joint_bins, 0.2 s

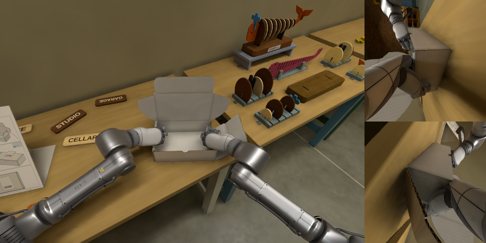R joints 10 33 -41 113 5 -26 -49, 622 -124 51, 93 -2 -37, 3 100 2, 0, tips 18 42 123, 20 56 123, 7 48 68, -11 46 61. L joints 17 35 -42 118 24 -45 -47, 610 107 46, 78 1 -63, -1 100 0, 4, tips 17 -41 132, 24 -61 133, 7 -62 134, -11 -62 132. Torso joints 778. Base. Head 0 47. Camera 132 -1 636, 68 0 -73, -1 -100 0

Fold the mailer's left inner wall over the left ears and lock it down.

128 128 128 128 128 128 128 0 128 128 128 128 128 128 128 128 128 128 128 128 118 122 129 124 109 143 120 0 128 132 130 128 126 130 128 128 128 128 128 128 128 128 128 128 128 128
